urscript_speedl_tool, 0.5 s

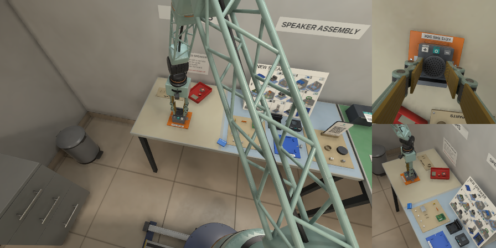R -40 823 689, 0 100 0, -98 0 22, 50. Base. Camera 902, 0 81 58, 100 0 0

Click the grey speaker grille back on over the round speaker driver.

speedl(in_tool([-0.001, 0.000, 0.003, 0.00, 0.00, 0.00]), a=5)
rq_move(200)
set_base([0.000, 0.000, 0.000])
